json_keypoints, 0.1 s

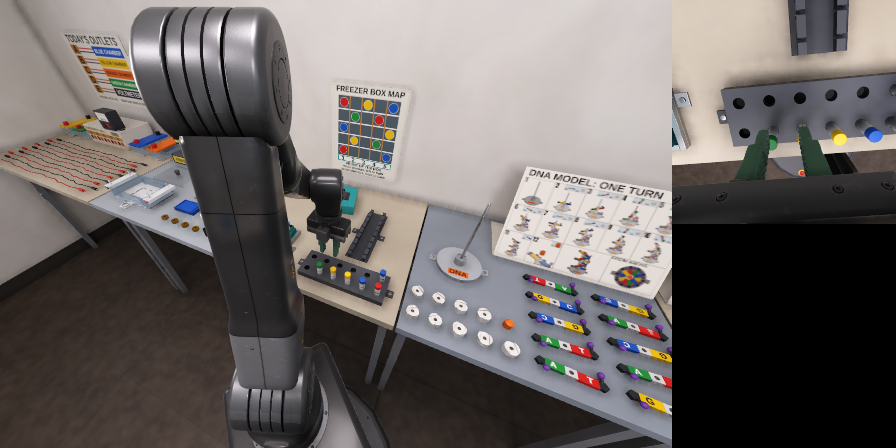R 355 -228 905, 1 0 -100, -76 -65 -1, 31. Base. Camera -94 -37 1443, 67 -32 -67, -43 -90 0
{"arm": {"points": [354.3, -228.0, 1025.1, 374.4, -211.2, 905.3, 335.6, -244.0, 904.9]}, "base": [0.0, 0.0, 0.000]}

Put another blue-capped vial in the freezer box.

{"arm": {"points": [310.7, -249.9, 1024.7, 330.1, -233.7, 904.7, 291.3, -266.5, 904.7]}}
